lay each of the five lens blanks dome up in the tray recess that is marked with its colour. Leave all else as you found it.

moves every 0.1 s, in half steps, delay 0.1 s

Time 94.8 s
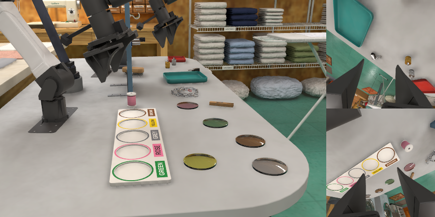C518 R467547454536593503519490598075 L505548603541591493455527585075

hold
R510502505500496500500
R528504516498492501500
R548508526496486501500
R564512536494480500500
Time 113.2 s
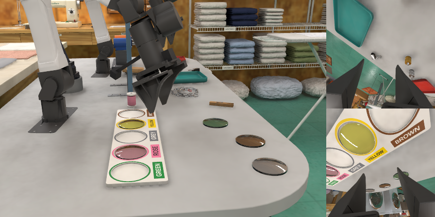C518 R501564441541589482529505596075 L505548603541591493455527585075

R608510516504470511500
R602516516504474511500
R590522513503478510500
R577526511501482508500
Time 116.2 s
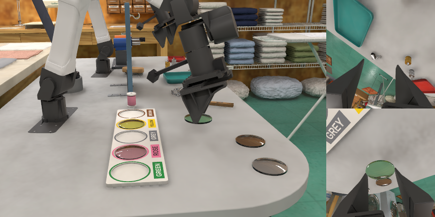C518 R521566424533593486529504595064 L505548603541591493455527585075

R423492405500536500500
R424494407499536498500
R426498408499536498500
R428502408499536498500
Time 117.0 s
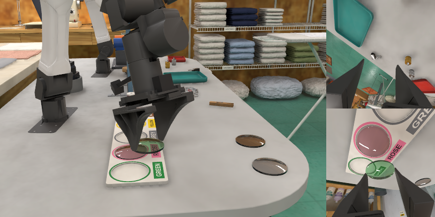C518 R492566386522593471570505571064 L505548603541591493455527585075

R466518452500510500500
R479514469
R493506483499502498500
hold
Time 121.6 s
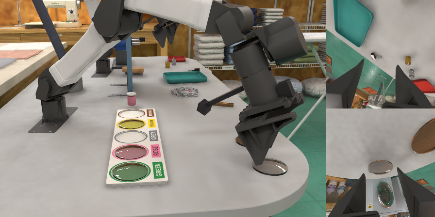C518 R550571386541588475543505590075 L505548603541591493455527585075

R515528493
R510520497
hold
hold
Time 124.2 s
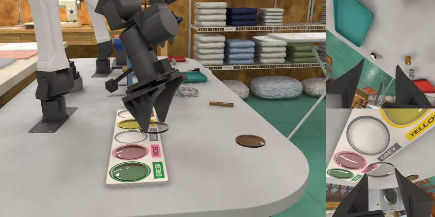C518 R494565413540587472548506588064 L505548603541591493455527585075

R443518525
R463516516
R482510508
hold
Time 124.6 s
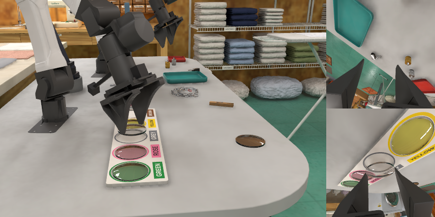C518 R483569418539588472548506587064 L505548603541591493455527585075

hold
hold
R500508500
R499516503501500497500
R499516503
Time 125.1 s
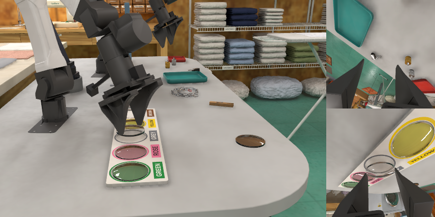C518 R483570418540588472548506587064 L505548603541591493455527585075

R502514499
R501510497
R500508500
R500506500
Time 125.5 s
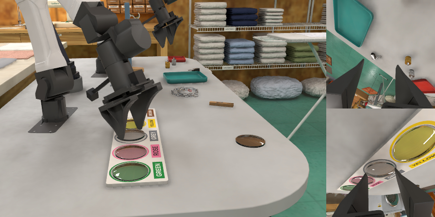C518 R482572418540587473548505587064 L505548603541591493455527585075

hold
hold
hold
R500502500500500500511
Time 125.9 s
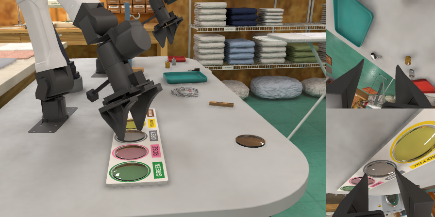C518 R483573418540587472548505587064 L505548603541591493455527585075

hold
hold
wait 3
R506486500
R519470500501498502500
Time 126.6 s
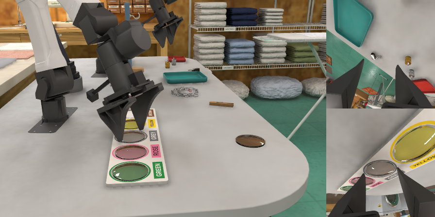C518 R483573418540587472548505587075 L505548603541591493455527585075

R546460498501494502500
R573464498501490502500
R596472497501488504500
R612482495502486506500
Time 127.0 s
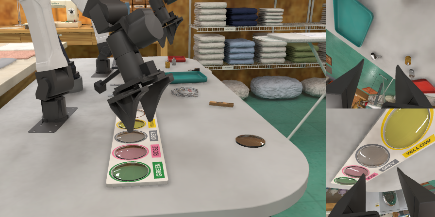C518 R491566418541588474545505589075 L505548603541591493455527585075

R617492498504486507500
R616498501504486507500
R613504499502486508500
R615510497502486508500
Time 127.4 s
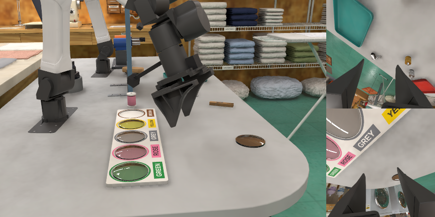C518 R514564417540589480536505593075 L505548603541591493455527585075

R612514495502486508500
R604518498502488508500
R589520501502490508500
R572524502504492505500
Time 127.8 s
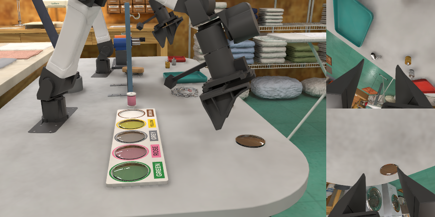C518 R537565415539591484528505596075 L505548603541591493455527585075

R551522502504494505500
R536520501501496504500
R520512502
hold
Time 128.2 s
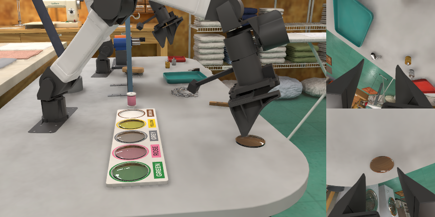C518 R549569415537592486524505597075 L505548603541591493455527585075

R501504502
hold
R501506502
R506522500
R510536499
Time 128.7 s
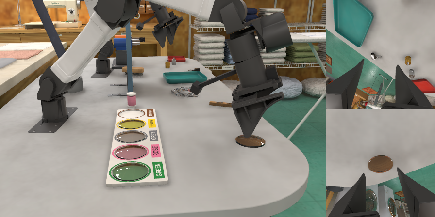C518 R550569415537592486524505597075 L505548603541591493455527585075

R508538498
R505530503
hold
R500510500
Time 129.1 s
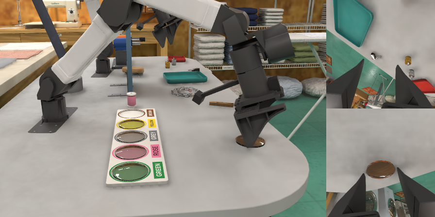C518 R551575415537592486524505597075 L505548603541591493455527585075

hold
hold
R501510502501500502486
hold
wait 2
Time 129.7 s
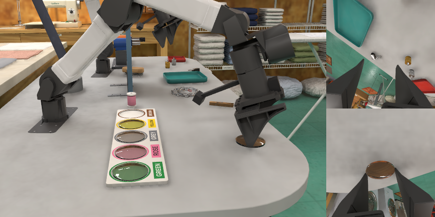C518 R551575415537592487524504597064 L505548603541591493455527585075

R494500502501498502500
R487486506501494502496
R469470522501486502500
R446456534500478500500
R427454549499470498500
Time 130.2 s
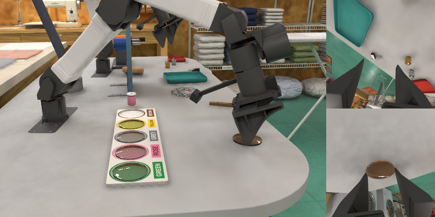C518 R548573416536592489519504598064 L505548603541591493455527585075

R416460559499462496500
R409474563499458498500
R403486565499458498500
R401494564500458500500
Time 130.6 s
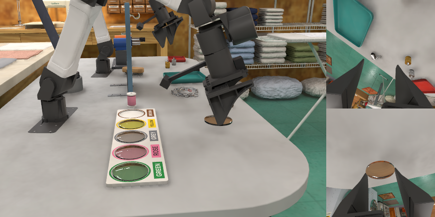C518 R532566427539592498495505600064 L505548603541591493455527585075

R398496567498458501500
R400498568498458501500
R396502569499458498500
R394506568499460498500
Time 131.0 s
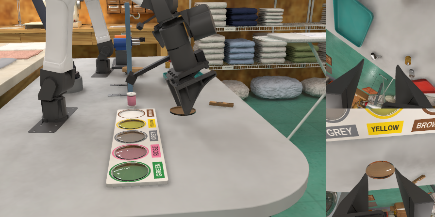C518 R512565440537592508467505594064 L505548603541591493455527585075

R394512563500462500500
R405516558500466500500
R413520551500470500500
R431520541500478500500
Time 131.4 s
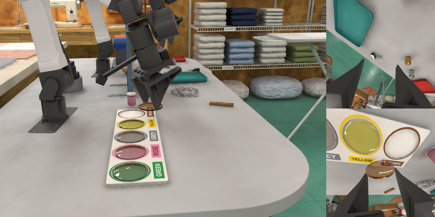C518 R492566454535592518444505582064 L505548603541591493455527585075

R451518531500488500500
R471514520500494500500
R486508509
hold
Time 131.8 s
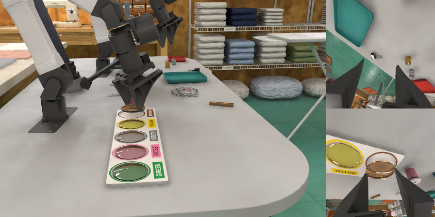C518 R481570460532592521436505576064 L505548603541591493455527585075

hold
hold
R499506498
R497512497500498500500
R496514499
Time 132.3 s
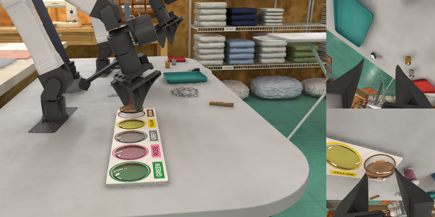C518 R481571460532592521435505576064 L505548603541591493455527585075

R500512500
R502510499
R500508500
hold
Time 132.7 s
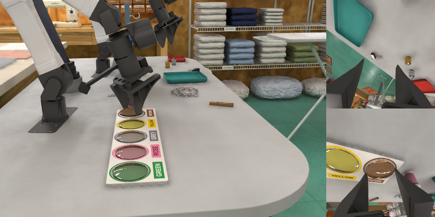C518 R480573460532592521435505576064 L505548603541591493455527585075

hold
hold
R500502500500500500511
hold
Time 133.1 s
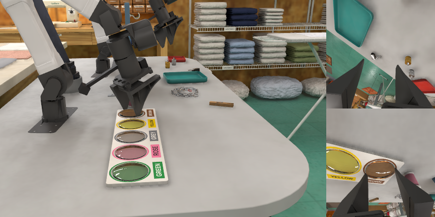C518 R480573460532592521435505575068 L505548603541591493455527585075

hold
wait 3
R497484497501504502500
R498466492501508502500
R499448484501516502500
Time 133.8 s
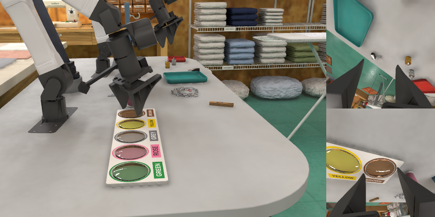C518 R480571460532593521436505577075 L505548603541591493455527585075

R498440473498526501500
R497438465499534503500
R496440461499536503500
R495442458499538503500
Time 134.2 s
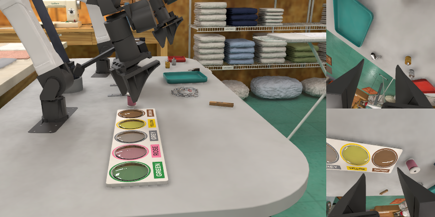C518 R480560454533593514451504587075 L505548603541591493455527585075

R495442458499538503500
R495450459499536503500
R495456464499530503500
R495466470499522503500
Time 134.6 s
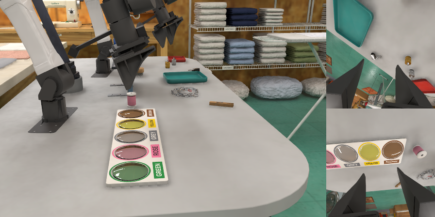C518 R479550446535594505474505596075 L505548603541591493455527585075

R496472476499514503500
R500484485499508503500
R500492494
hold
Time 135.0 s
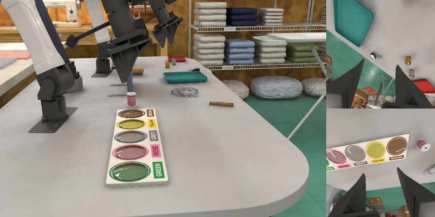C518 R478545442533594501482505598075 L505548603541591493455527585075

hold
hold
hold
hold
